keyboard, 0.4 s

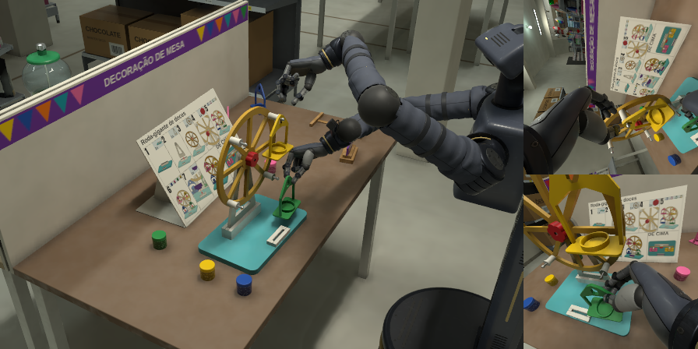R 93 900 1375, -38 69 -61, -85 0 53, 0, tips 15 40 124, 25 54 126, 5 55 125, -10 42 56, -22 41 51. L 79 656 1408, -44 71 -56, 81 4 -58, 20, tips 15 -29 124, 23 -64 125, 6 -65 125, -10 -40 66, -21 -39 60. Base. Camera 1049, 0 54 84, 100 0 0

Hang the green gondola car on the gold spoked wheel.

R> a4 w1 L> x1
